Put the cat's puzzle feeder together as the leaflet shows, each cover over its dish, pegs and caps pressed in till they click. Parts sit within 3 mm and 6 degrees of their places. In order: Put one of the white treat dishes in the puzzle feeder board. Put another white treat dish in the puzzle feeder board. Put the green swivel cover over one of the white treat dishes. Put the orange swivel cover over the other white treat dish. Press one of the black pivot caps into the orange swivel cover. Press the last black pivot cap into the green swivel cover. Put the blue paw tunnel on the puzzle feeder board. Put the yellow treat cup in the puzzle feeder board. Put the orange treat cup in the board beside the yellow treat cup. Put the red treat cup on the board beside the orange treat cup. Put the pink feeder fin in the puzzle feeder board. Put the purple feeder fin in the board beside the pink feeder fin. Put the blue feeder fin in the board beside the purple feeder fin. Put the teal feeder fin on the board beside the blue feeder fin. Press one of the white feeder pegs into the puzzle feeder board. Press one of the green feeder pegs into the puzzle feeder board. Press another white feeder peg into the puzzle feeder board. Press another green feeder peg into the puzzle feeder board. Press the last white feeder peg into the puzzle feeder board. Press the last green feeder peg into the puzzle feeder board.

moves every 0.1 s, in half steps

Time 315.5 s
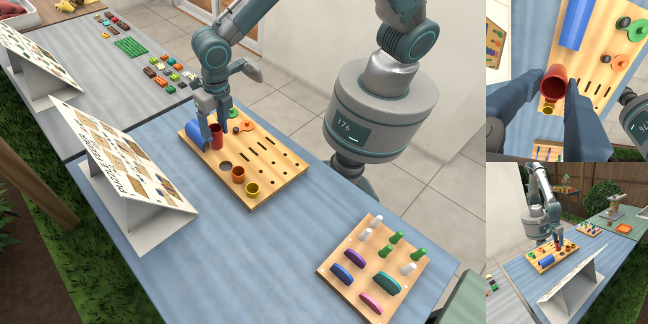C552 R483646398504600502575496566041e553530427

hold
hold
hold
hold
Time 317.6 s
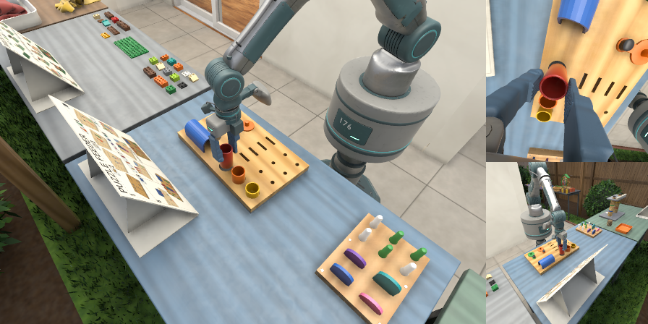C552 R489661391504600502575496567041e552536422

R497508500499500504500
R499508501
R501506501
R503504500
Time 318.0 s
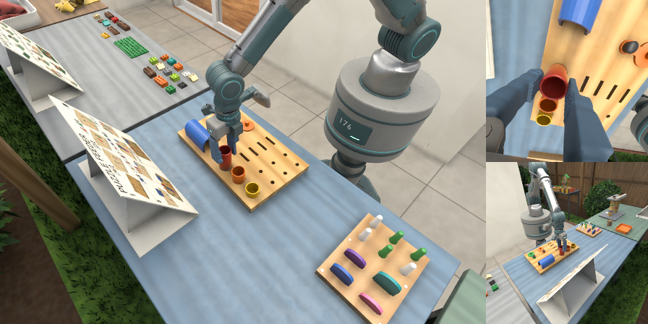C552 R488663391503600501575497567041e552536422

R503506500
R503506500
R503510500
R503510500
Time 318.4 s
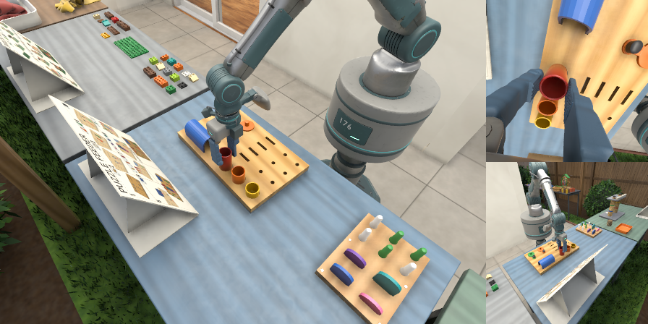C552 R488665391503600501575497567041e551537422

R501512501
R501510501
R503510500
R501504499
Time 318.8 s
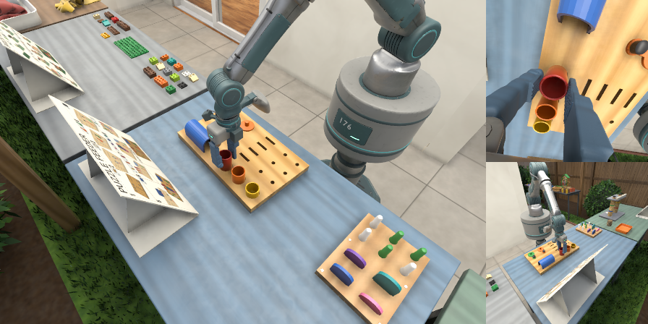C552 R488668391503600501575497567041e550539421

hold
R503498500500500500504
hold
hold
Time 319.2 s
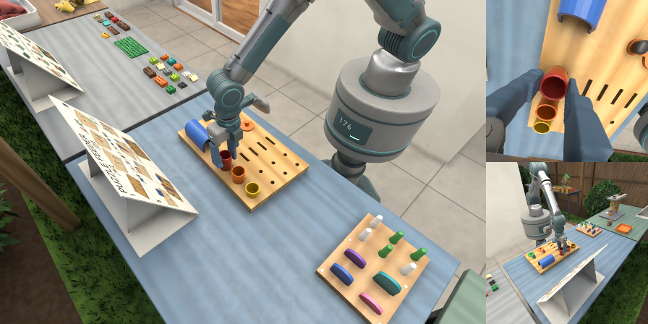C552 R488668391503600501575497567041e550539421

hold
hold
hold
R501498501500500500510
R501498501500500500508
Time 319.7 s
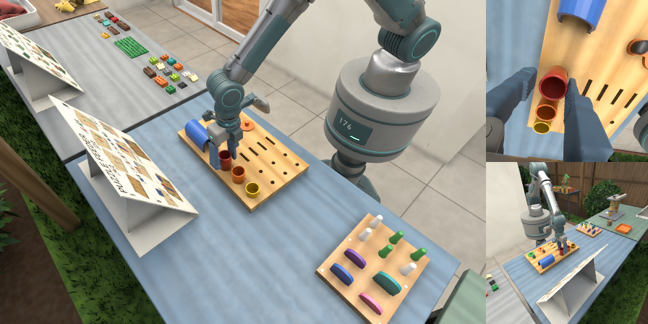C552 R488668391503600501575497567051e550539421

hold
hold
R503496500
R504494501
R504488501
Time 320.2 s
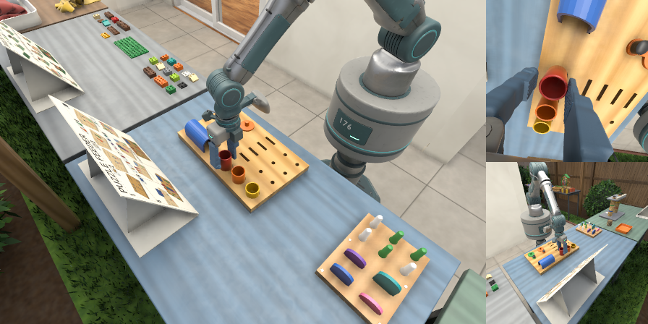C552 R488668391503600501575497567049e550539421

R504478501
R503468500
R503460500
R508456494500498500497
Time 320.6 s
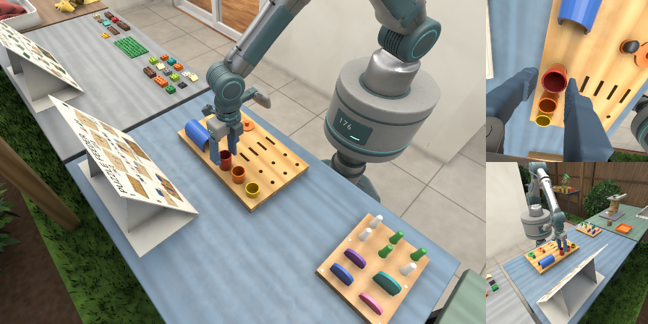C552 R488662391503600501575497567049e552536422

R520452480
R539458460500500500491
R556468438
R572480420500498500493
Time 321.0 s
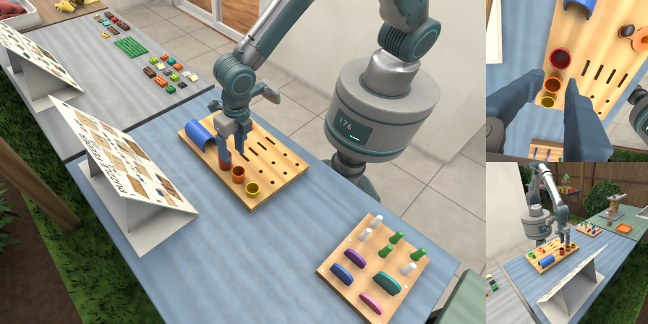C552 R495654383502600501574497567039e559531420

R583490411
R588498407501500499493
R588502404501500499500
R588504404499498499496
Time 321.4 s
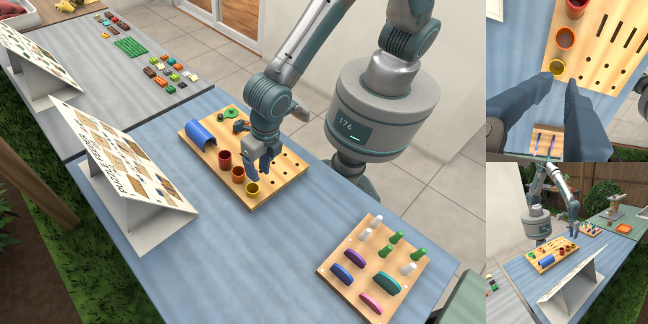C552 R513654363502600503574496567025e568529410

R588504404
R588504404499498499500
R588504405
R587504406499498499500
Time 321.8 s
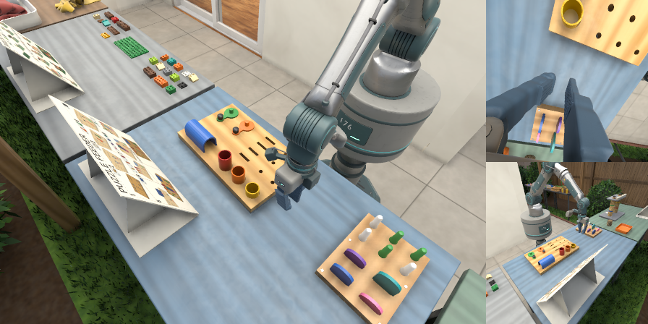C552 R532655342502600503573497568021e577531399

R585504407499498499500
R585504404499498499500
R587504406
R586504408499498499500
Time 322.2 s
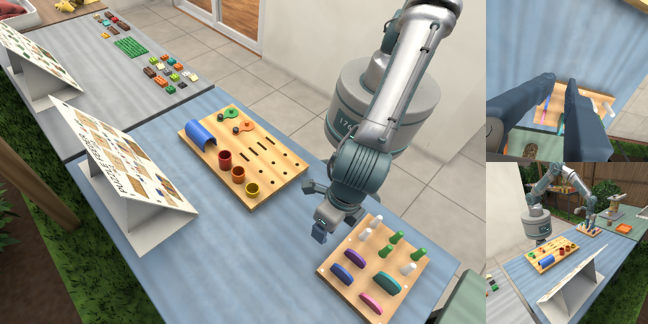C552 R550656321502600503572496569021e585536388

R583504411
R576506415499498499500
R570508423
R561512434
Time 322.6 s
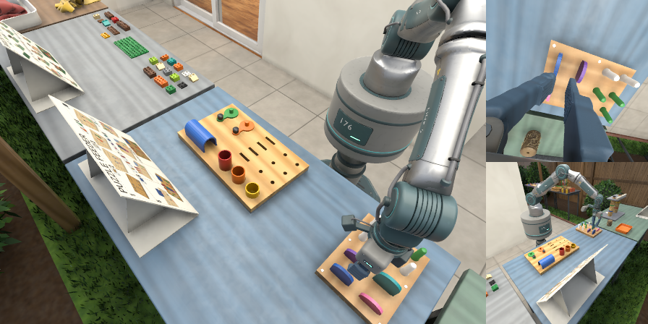C552 R566658303502600503572496570021e593544377

R552516444
R541522456
R529526470
R518526484
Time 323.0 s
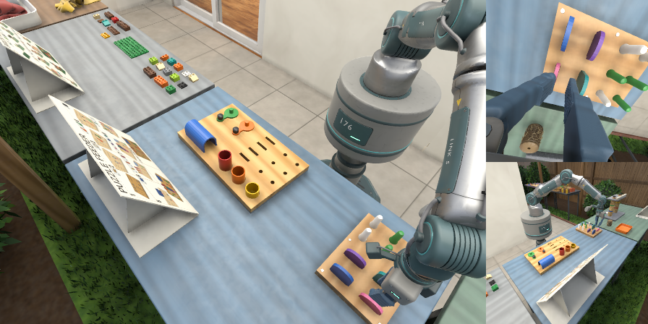C552 R576663292503600503572496570021e597553371

R507522496
R501516501499498499500
R500508503
R499502501
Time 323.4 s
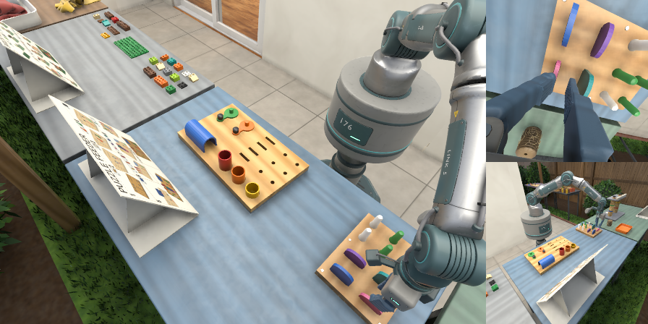C552 R577668291503600503571496570021e597555369

hold
hold
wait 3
R499496504
R497496506
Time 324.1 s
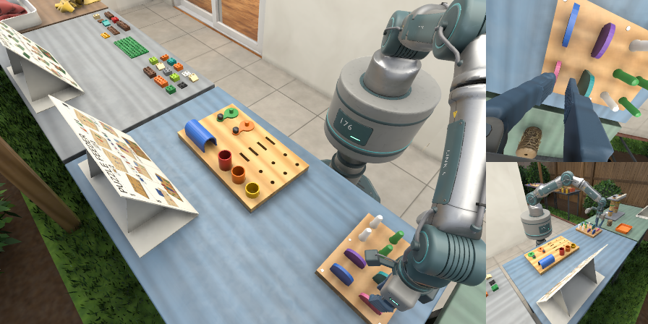C552 R576668292503600503571496570021e597555369

hold
hold
hold
R496498499500502500500
R489500492
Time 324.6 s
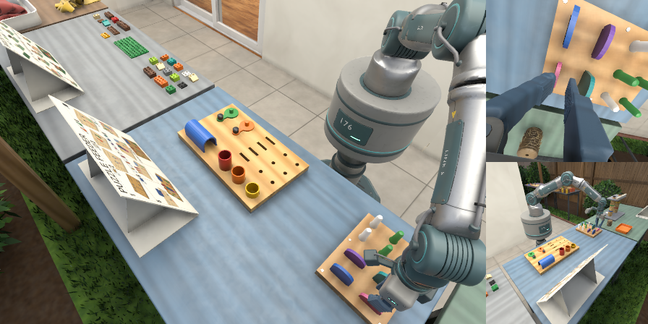C552 R575668291503600503571496570021e597556369

R486502489499502499500
R487506490499502499500
R493518496
R497532500
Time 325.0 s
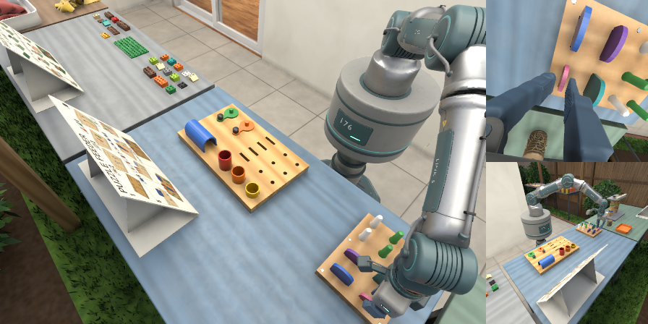C552 R573670289504600502572495569021e595560368

R500532503
R499520501
R499510501
R499506501
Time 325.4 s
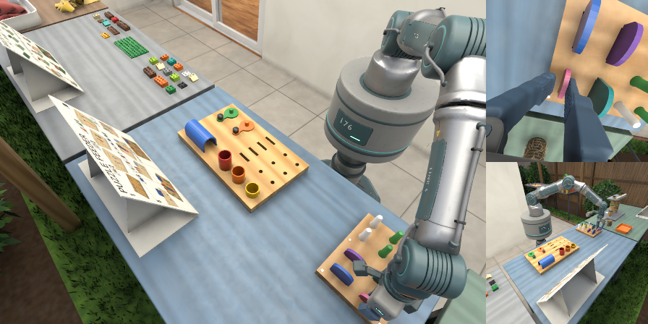C552 R573676289504600502572496569021e595563366

hold
hold
R500496503499500501485
hold
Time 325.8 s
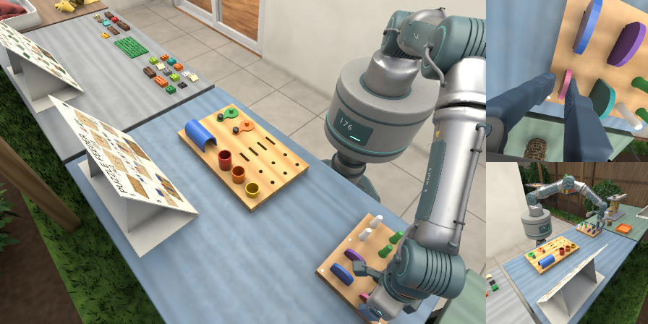C552 R573676289504600502572496569021e595564366

hold
hold
hold
hold
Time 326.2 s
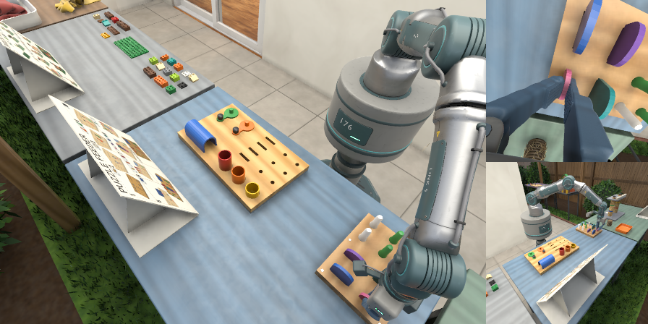C552 R573676289503600502572496569007e595563366

R501474501500500500497
R500450503
R497432511
R492432523
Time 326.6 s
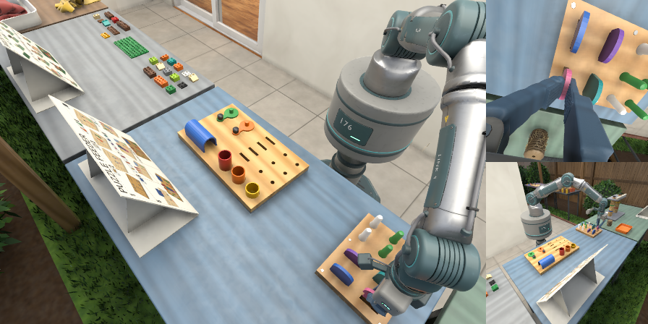C552 R572668289503600502572496569007e595558369

R485438541
R477448561501502499500
R466458584
R458470601
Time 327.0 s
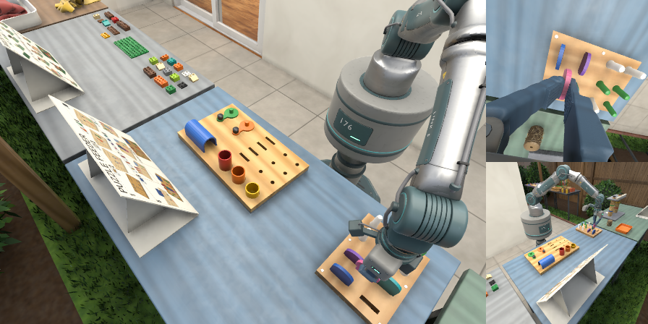C552 R567657304504600502573496569007e594544378

R454482616500502500500
R452490620
R452494622
R452496622503502500500
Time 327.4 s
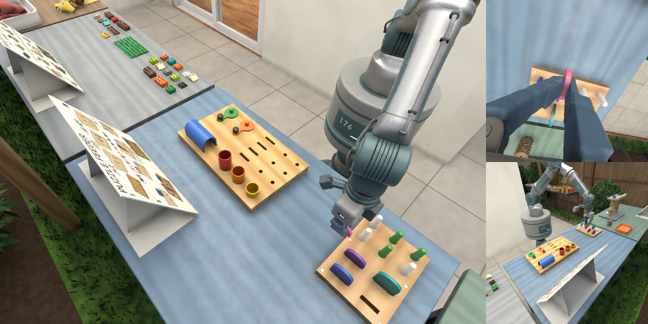C552 R558655326504600501573496568007e589531391

R451498623
R451498624503502500500
R452496624
R450496623501502501500
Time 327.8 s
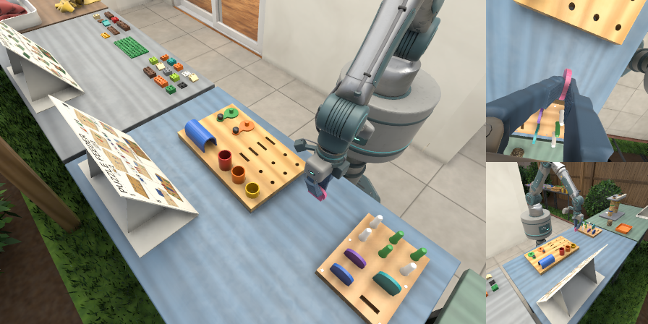C552 R548655352505600501574496567007e584522405

R451498623501504501500
R451498623
R451498622503502500500
R450498621
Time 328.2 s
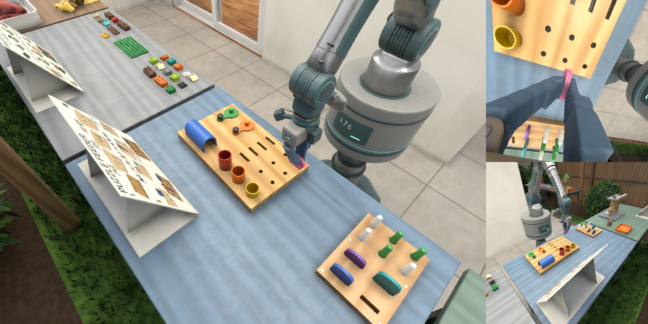C552 R536655381505600501575496566007e580517418

R451500620
R453502615503502503500
R458506606
R462510594503502500500
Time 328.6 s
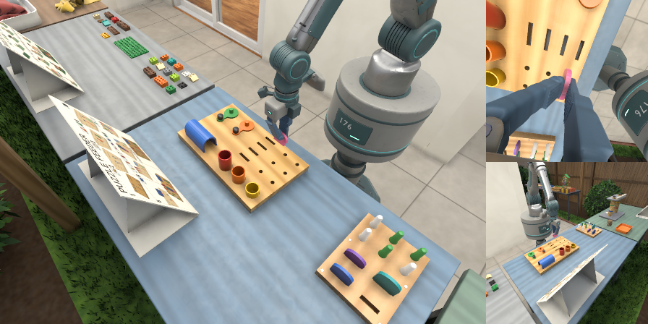C552 R528656402505600501576496565007e575515430

R468518578
R474526565
R482532545
R490534528
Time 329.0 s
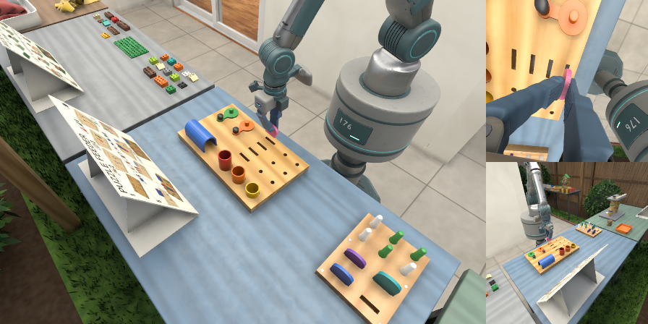C552 R522662417505600502576495565007e568518435

R495530512
R499522504
R502514501
R503506500
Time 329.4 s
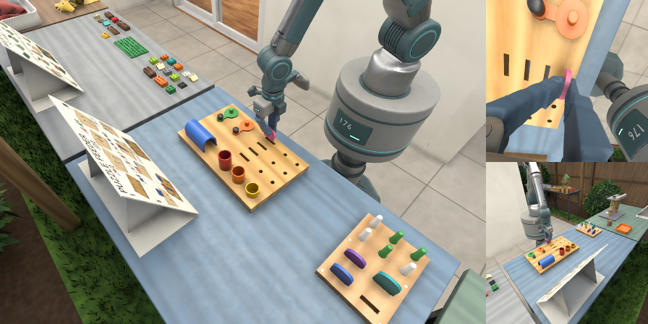C552 R521667418505600502576495564007e564521434

hold
hold
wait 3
R504498498
hold
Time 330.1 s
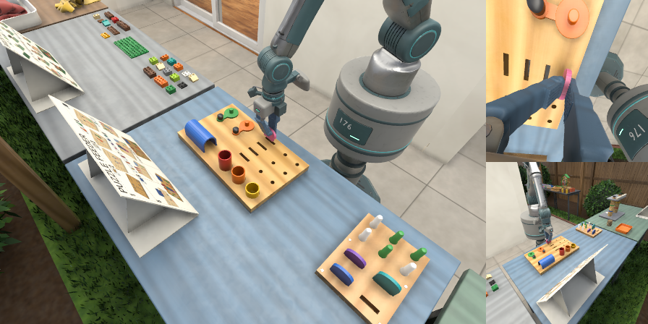C552 R521667417505600502576495564007e564521434

hold
hold
R505502497504500495500
R510504495508498494500
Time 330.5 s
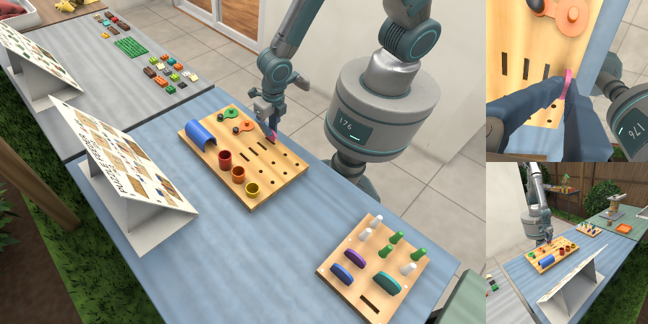C552 R522668417507600504576492564007e563522433

R508506496507498495500
R506504500
R504504501
R503504500
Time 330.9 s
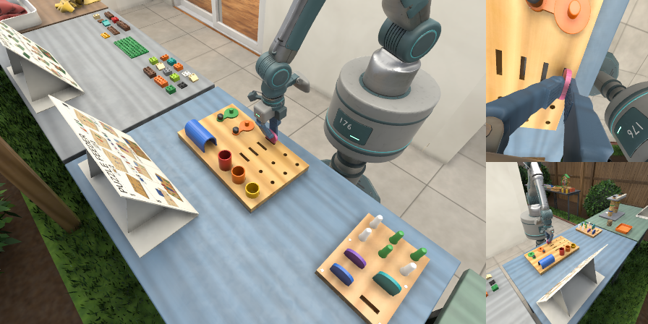C552 R523669417508599506576490565007e562523431

R503504500
R502506501
R502510501
R501514498
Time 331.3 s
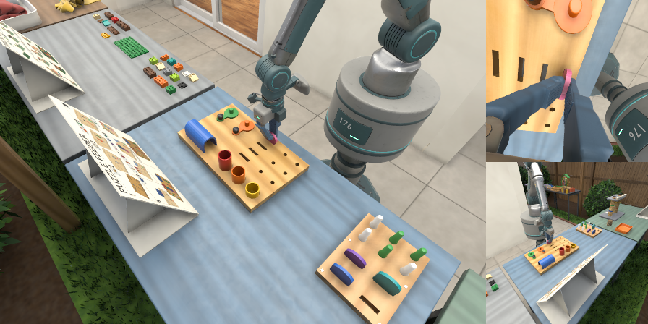C552 R522672417508599506576490565007e561524431

R501516498
R503514500
R503508503
hold
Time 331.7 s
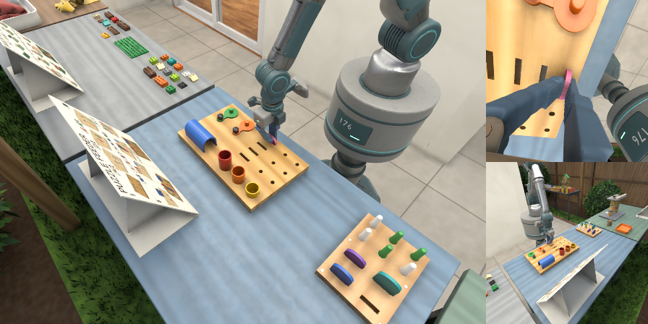C552 R522674417508599506576490565007e559526430

hold
hold
R501498498500500500509
hold
hold
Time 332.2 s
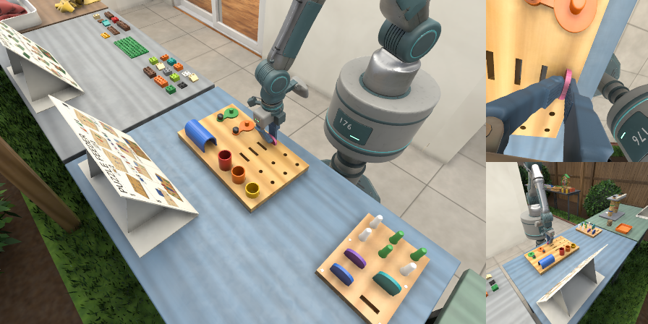C552 R522674417509599506576490565007e559526430

hold
hold
hold
hold
R504496501
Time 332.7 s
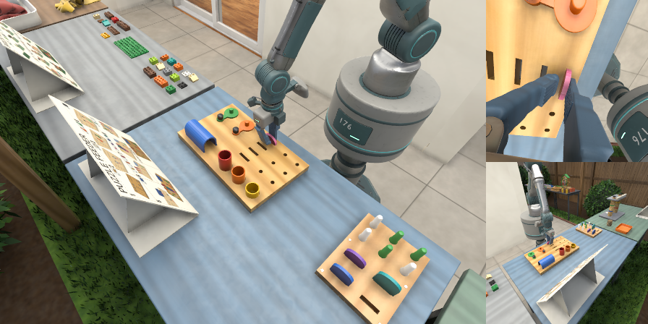C552 R522674417509599506576490565016e559526430

R504480501
R504454501
R508438491
R517440472
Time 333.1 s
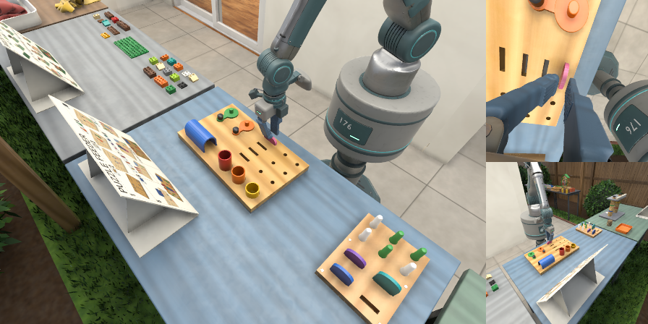C552 R524665415508599506576490565016e564521432

R529452443500500500503
R542464415499498502500
R552474394499498502504
R558484386497498500500
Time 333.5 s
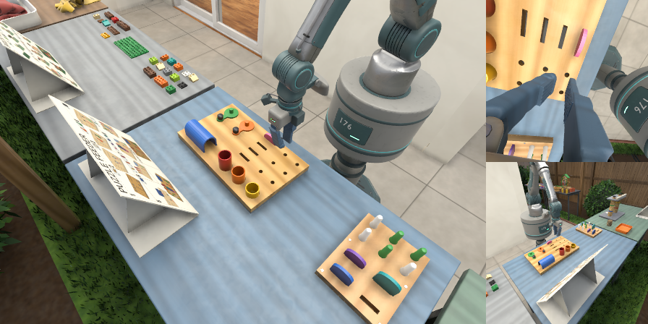C552 R532658397507600506575491565020e574517426

R559490382496498502500
R561494380496496502500
R561494380496496502500
R562496381496498502500
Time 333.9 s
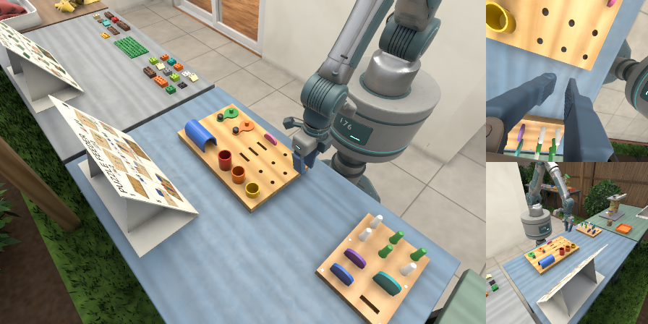C552 R545657371505600505574493567020e581518414

R560496381496498502500
R559496380494496500500
R559496380494496500500
R559496382496498502500
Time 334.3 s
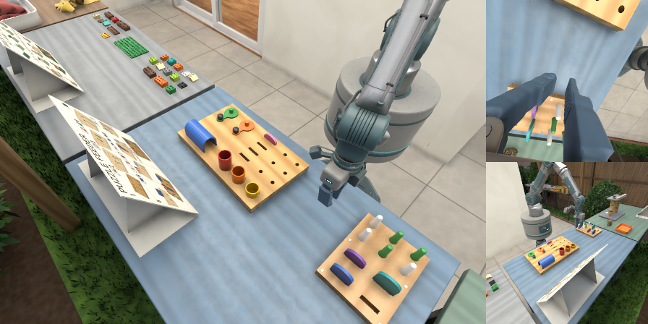C552 R557656345503600503573496569020e588523402

R555498390496498502500
R548502400
R542506413494498500500
R538512426
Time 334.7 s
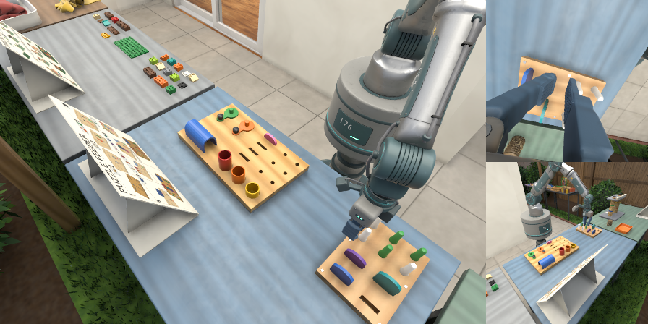C552 R566657326502600502572497569020e594529391

R530518440
R522524457
R512526476
R504522490
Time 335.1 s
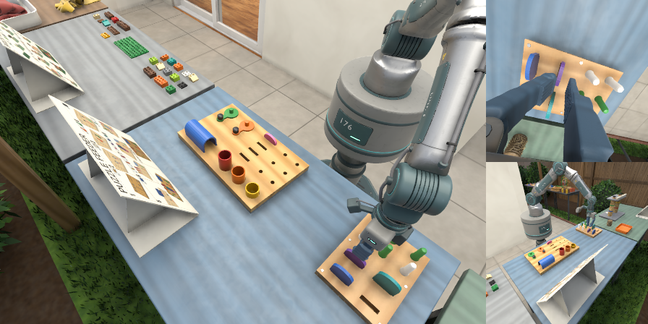C552 R572663316502600501572498570020e595536384

R501516499
R500508503
R500504503
hold
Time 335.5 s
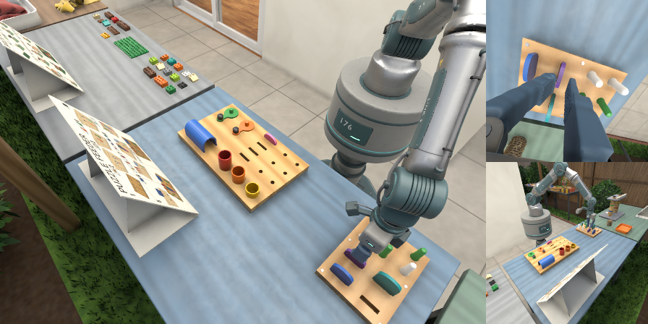C552 R571665316502600501572498570020e595537382

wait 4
R500496506
hold
R499496504
hold
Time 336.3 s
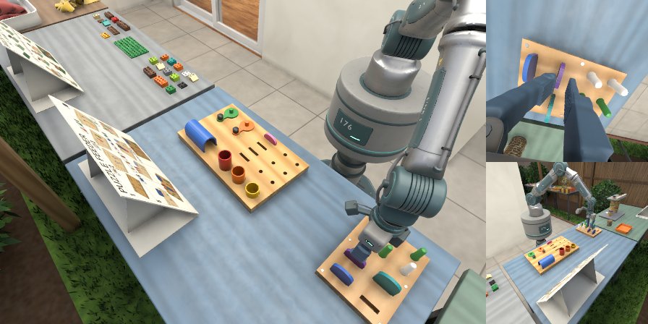C552 R571665316502600501572498570020e595537383

hold
R496502496
R491510489499500501500
R491526492
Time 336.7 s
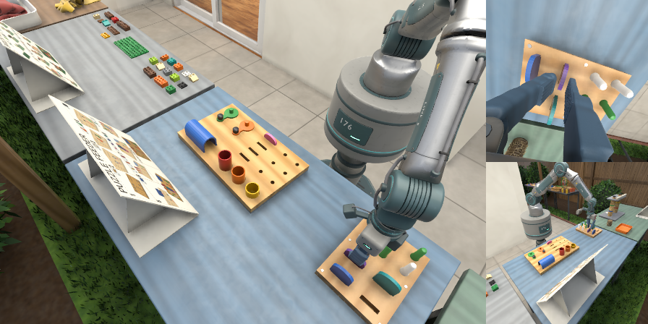C552 R570667314502600500572499570020e594539382

R497538497
R500538503
R500530503
R499516501
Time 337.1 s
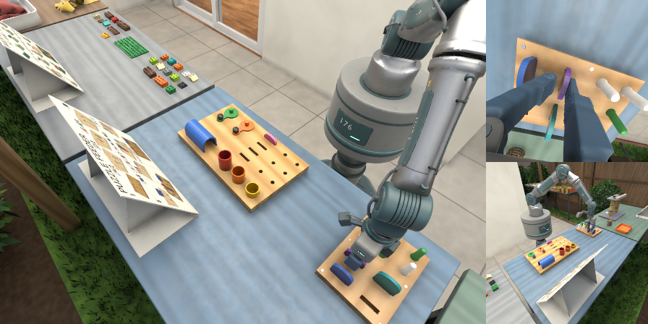C552 R570675314502600500572499570020e593543378

R499506501
R500500500
hold
hold
R500496503500500500486
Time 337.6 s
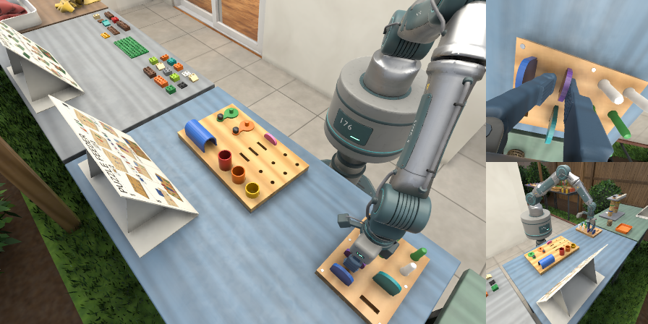C552 R570676314501600500572499570020e593544378

hold
hold
hold
hold
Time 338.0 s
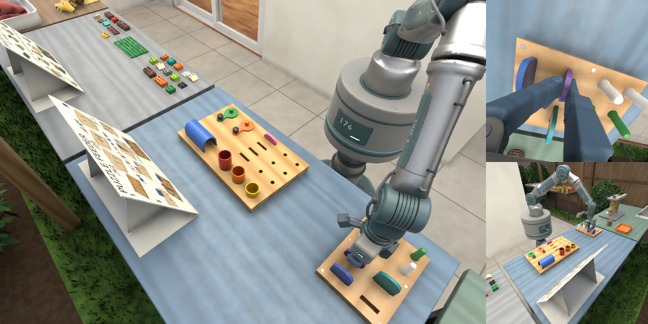C552 R570676314501600500572499570007e593544378

hold
R500498503500500500497
hold
hold
hold
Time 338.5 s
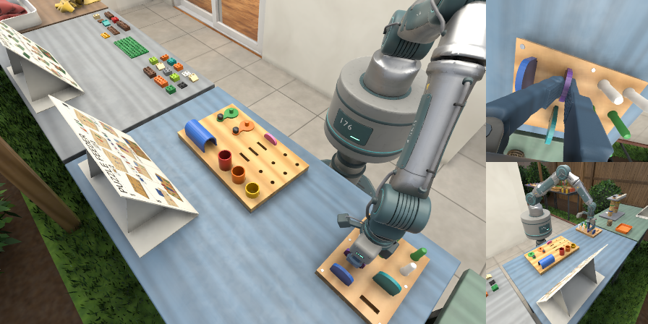C552 R570676314501600500572499570007e593544378

R500472503
R499450504
R492440517
R481446537
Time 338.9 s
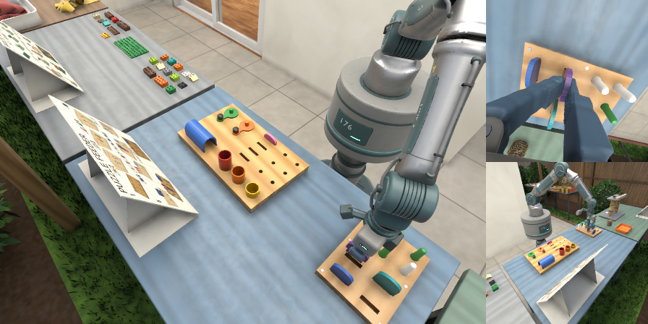C552 R569668315501600500572499570007e593539381

R463454564
R451466589500502500500
R441476607
R437484615501502501500
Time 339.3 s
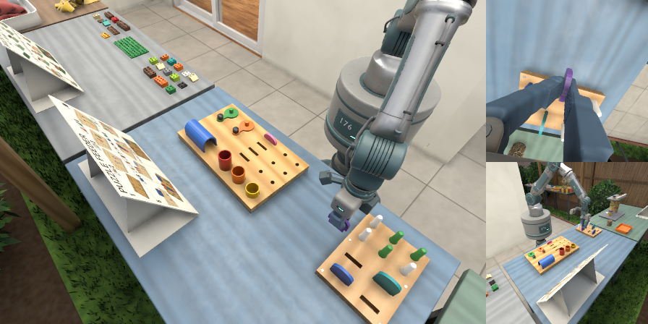C552 R557660335501600499572499569007e589529393

R435490618501504501500
R433494618
R434494619501504501500
R434494619
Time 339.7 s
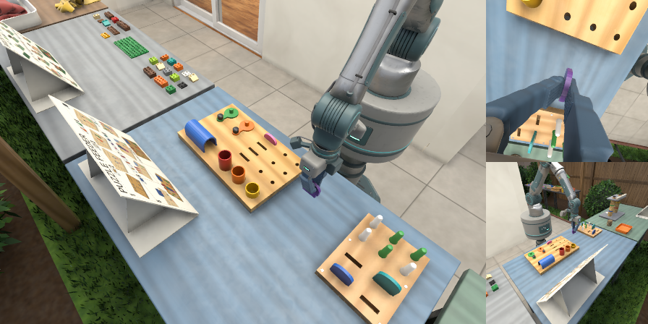C552 R543659360501600499574500567007e583522406

R434494618501504501500
R433494617
R432494616503504500500
R435496613
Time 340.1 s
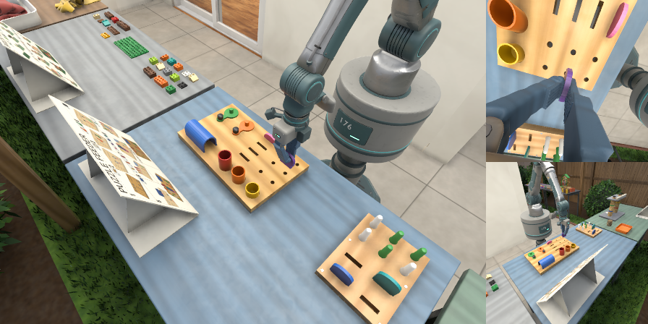C552 R529658385502600499576499565007e576519419

R441500605502502501500
R448502595502502501500
R454506582
R462512570503502503500
